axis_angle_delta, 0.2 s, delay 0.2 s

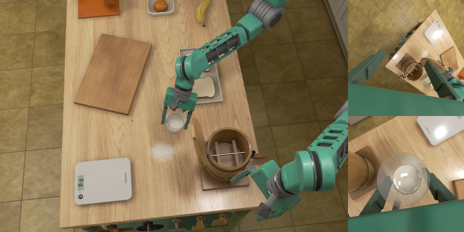R 486 -265 156, 49 14 -86, 48 -87 13, 77. L 625 109 456, 26 -29 -92, -26 -94 23, 104. Base. Camera 905 112 1402, -32 -29 -90, -64 76 -2

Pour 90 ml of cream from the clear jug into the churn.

right position: -8.2 3.3 4.7; rotation: -0.79 0.04 -0.61 10.7; gripper: 6.7
left position: 0.0 0.0 0.0; rotation: 0.21 -0.89 0.40 0.1
base: 0.0 0.0 0.0
